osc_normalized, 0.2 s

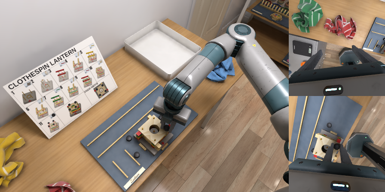R 470 -282 119, 0 0 -100, -99 10 0, 25. L 678 244 304, 0 0 -100, 0 -100 0, 128. Base. Camera 444 99 898, 18 -52 -83, -93 -37 3

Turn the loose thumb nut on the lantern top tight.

[0.000, 0.000, 0.000, 0.000, 0.000, 0.000, 1.00, 0.000, 0.000, 0.000, 0.000, 0.000, 0.000, -1.00, 0.000, 0.000, 0.000]
